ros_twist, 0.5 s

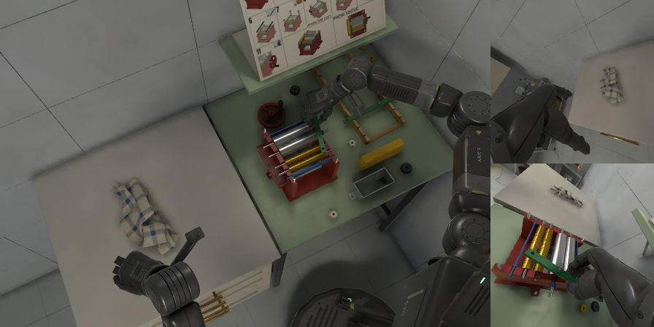R 455 -482 158, -6 -2 -100, 82 57 -6, 8, tips 15 36 124, 24 59 125, 7 60 125, -10 43 56, -22 42 51. L 596 152 387, 0 0 -100, -100 0 0, 96, tips 15 12 123, 21 -106 124, 4 -106 125, -13 -107 122, -28 -104 102. Base. Camera 310 200 1329, 22 -36 -91, -89 -45 -3

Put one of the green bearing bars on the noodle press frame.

right_twist: {linear: {x: 0.095, y: 0.222, z: 0.028}, angular: {x: 0.04, y: -0.03, z: 0.49}}
right_gripper: {position: 0.000}
right_thumb: {thumb_x: 0.000, thumb_y: 0.000, thumb_z: 0.000}
right_index: {index_x: 0.000, index_y: 0.000, index_z: 0.000}
right_middle: {middle_x: 0.000, middle_y: 0.000, middle_z: 0.000}
right_ring: {ring_x: 0.000, ring_y: 0.000, ring_z: 0.000}
right_little: {little_x: 0.000, little_y: 0.000, little_z: 0.000}
left_twist: {linear: {x: 0.000, y: 0.000, z: 0.000}, angular: {x: 0.00, y: 0.00, z: 0.00}}
left_gripper: {position: 0.096}
left_thumb: {thumb_x: 0.000, thumb_y: 0.000, thumb_z: 0.000}
left_index: {index_x: 0.000, index_y: 0.000, index_z: 0.000}
left_middle: {middle_x: 0.000, middle_y: 0.000, middle_z: 0.000}
left_ring: {ring_x: 0.000, ring_y: 0.000, ring_z: 0.000}
left_little: {little_x: 0.000, little_y: 0.000, little_z: 0.000}
cmd_vel: {linear: {x: 0.000, y: 0.000}, angular: {z: 0.000}}
